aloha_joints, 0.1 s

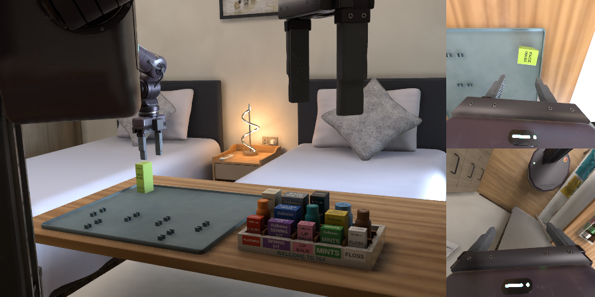R joints 25 134 -15 135 -70 39 126, 289 -383 405, 0 0 -100, 0 100 0, 110. L joints 92 97 -123 51 -65 19 5, 188 759 139, 0 0 -100, 69 73 0, 64. Torso joints 880. Base. Camera 105 -828 448, 19 96 -19, 98 -20 -4
[1.606, 1.695, -2.152, 0.890, -1.126, 0.332, 0.084, 0.58, 0.445, 2.342, -0.254, 2.354, -1.225, 0.677, 2.199, 1.00, 0.880, 0.000, 0.000, 0.000]

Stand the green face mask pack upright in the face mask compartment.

[1.519, 1.601, -2.271, 0.708, -1.022, 0.543, 0.079, 0.58, 0.444, 2.342, -0.255, 2.354, -1.225, 0.676, 2.199, 1.00, 0.880, 0.000, 0.000, 0.000]
